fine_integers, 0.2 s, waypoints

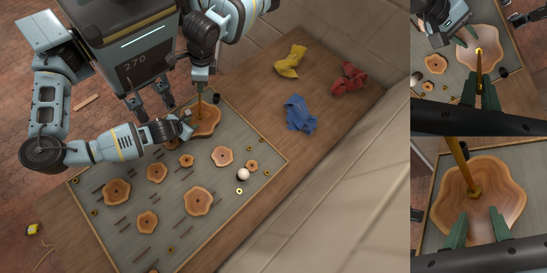R 395 0 68, -11 70 -70, 99 16 1, 36. L 386 48 264, 1 0 -100, -73 69 -1, 10. Base. Camera 706 -228 794, -29 29 -91, 64 76 4
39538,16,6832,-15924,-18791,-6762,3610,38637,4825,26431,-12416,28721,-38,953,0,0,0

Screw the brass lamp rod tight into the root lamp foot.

39429,-112,6275,-16007,-18818,-6650,3632,38523,4663,26335,-4965,30903,-85,45,3,1,1
